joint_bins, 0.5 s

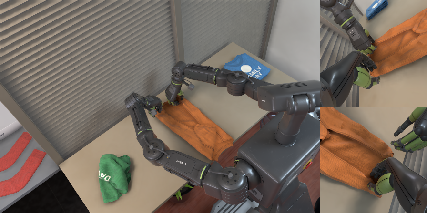R joints 82 -7 -88 16 97 -74 -64, 625 -40 30, 0 -38 -93, 10 92 -38, 19, tips 15 29 124, 21 64 125, 4 64 125, -13 63 121, -27 64 110. L joints 77 20 -73 43 105 -71 -65, 628 116 65, 1 0 -100, -18 98 0, 24, tips 15 -27 125, 21 -66 125, 4 -66 126, -13 -67 121, -28 -69 109. Torso joints 479. Base. Camera -163 561 1290, 52 -31 -79, -63 -76 -12

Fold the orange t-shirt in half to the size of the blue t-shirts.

131 153 134 172 130 131 148 76 128 126 128 128 130 128 128 131 128 128 130 128 128 131 128 128 126 128 126 128 127 127 62 128 128 128 128 128 128 128 128 128 128 128 128 128 128 128 128 128 128 128
